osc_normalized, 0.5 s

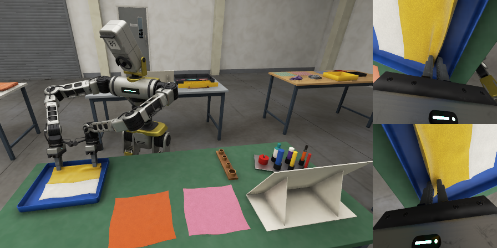R 462 -268 28, 26 13 -96, 85 44 30, 12. L 379 -105 29, 26 14 -95, -85 -44 -30, 10. Base. Camera 1097 652 738, -85 -27 -44, -30 95 1

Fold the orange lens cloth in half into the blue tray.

[-0.001, -0.001, 0.016, 0.000, 0.000, 0.000, 0.60, -0.003, -0.002, 0.018, 0.000, 0.000, 0.000, 0.59, 0.000, 0.000, 0.000]
